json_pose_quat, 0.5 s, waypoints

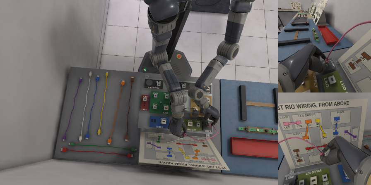R 575 -257 124, 50 34 -80, 57 -82 0, 3, tips 16 33 124, 17 57 126, 7 45 63, -11 43 56, -22 41 51. L 589 -71 52, 60 -24 -76, -46 -89 -8, 1, tips 14 -35 123, 16 -57 126, 7 -45 63, -10 -43 56, -22 -41 51. Base. Camera 509 -502 1206, -22 10 -97, 38 92 1
{"right": {"position": [0.575, -0.257, 0.124], "rotation": [0.094, -0.906, -0.281, -0.303], "gripper": 0.003, "thumb": [0.016, 0.033, 0.124], "index": [0.017, 0.057, 0.126], "middle": [0.007, 0.045, 0.063], "ring": [-0.011, 0.043, 0.056], "little": [-0.022, 0.041, 0.051]}, "left": {"position": [0.589, -0.071, 0.052], "rotation": [0.044, 0.908, -0.235, 0.343], "gripper": 0.001, "thumb": [0.014, -0.035, 0.123], "index": [0.016, -0.057, 0.126], "middle": [0.007, -0.045, 0.063], "ring": [-0.010, -0.043, 0.056], "little": [-0.022, -0.041, 0.051]}, "base": [0.000, 0.000, 0.000]}

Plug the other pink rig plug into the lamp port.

{"right": {"position": [0.576, -0.257, 0.124], "gripper": 0.000, "thumb": [0.017, 0.043, 0.121], "index": [0.018, 0.047, 0.123], "ring": [-0.010, 0.043, 0.056]}, "left": {"position": [0.588, -0.071, 0.046], "rotation": [0.020, 0.939, -0.248, 0.238], "gripper": 0.000, "thumb": [0.019, -0.063, 0.112], "index": [0.022, -0.028, 0.111], "little": [-0.022, -0.042, 0.052]}}
